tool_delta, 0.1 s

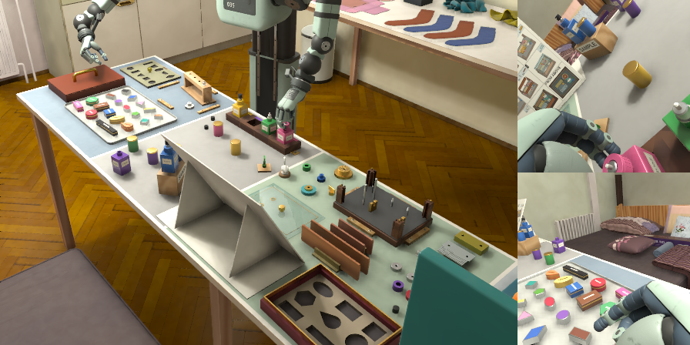R -598 825 2004, 74 58 -33, -42 2 -91, 14, tips 12 21 104, 13 58 106, 5 37 62, -9 34 55. L 88 855 1560, 0 100 -1, 66 1 75, 16, tips 13 -24 104, 20 -53 105, 5 -53 105, -8 -36 47. Base. Camera 942, 0 56 83, 100 0 0

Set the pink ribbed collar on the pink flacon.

R500500500500500500499t500500500i499499499m500500500r500500500 L501500502500500551485t501483495i498509497m500507497r500500500 B500500500
